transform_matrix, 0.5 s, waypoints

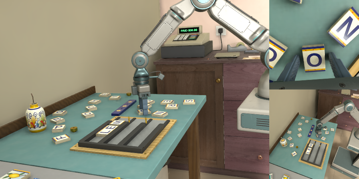R 561 235 13, 0 0 -100, -67 75 0, 60. Base. Camera -83 1309 398, 52 -82 -22, -85 -52 -8
matrix: -0.745 -0.667 0.002 0.561 -0.667 0.745 0.000 0.235 -0.002 -0.001 -1.000 0.013; gripper: 0.060
base: 0.000 0.000 0.000

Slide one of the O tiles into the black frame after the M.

matrix: -0.746 -0.666 0.003 0.560 -0.666 0.746 0.001 0.235 -0.003 -0.001 -1.000 0.024; gripper: 0.031
